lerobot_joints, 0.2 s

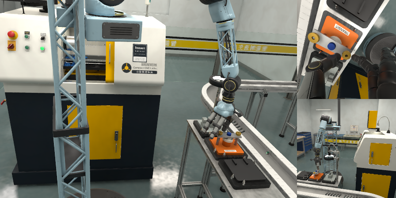R joints -6 82 -16 87 56 19 116, 701 -67 119, 1 0 -100, -97 -25 0, 31, tips 0 -29 176, 30 108 170, 0 25 178, -30 100 174. Torso joints 936. Base. Camera -124 -1000 799, 34 84 -42, 94 -33 9
{"j1.pos": -6.4, "j2.pos": 82.1, "j3.pos": -15.9, "j4.pos": 86.9, "j5.pos": 55.7, "j6.pos": 19.0, "j7.pos": 115.6, "grip.pos": 20, "thumb_x.pos": 0.0, "thumb_y.pos": -29.2, "thumb_z.pos": 176.0, "index_x.pos": 30.3, "index_y.pos": 107.9, "index_z.pos": 170.4, "middle_x.pos": 0.0, "middle_y.pos": 25.0, "middle_z.pos": 177.7, "ring_x.pos": -30.3, "ring_y.pos": 99.5, "ring_z.pos": 173.9, "t1.pos": 936.0, "forward.pos": 0.0, "left.pos": 0.0, "turn_left.pos": 0.0}

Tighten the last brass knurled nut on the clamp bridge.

{"j1.pos": -3.0, "j2.pos": 81.8, "j3.pos": -11.6, "j4.pos": 86.4, "j5.pos": 44.9, "j6.pos": 16.3, "j7.pos": 94.6, "grip.pos": 24, "thumb_x.pos": 0.0, "thumb_y.pos": -31.4, "thumb_z.pos": 175.9, "index_x.pos": 30.3, "index_y.pos": 121.4, "index_z.pos": 159.8, "middle_x.pos": 0.0, "middle_y.pos": 28.9, "middle_z.pos": 177.7, "ring_x.pos": -30.3, "ring_y.pos": 117.9, "ring_z.pos": 162.3, "t1.pos": 935.9, "forward.pos": 0.0, "left.pos": 0.0, "turn_left.pos": 0.0}
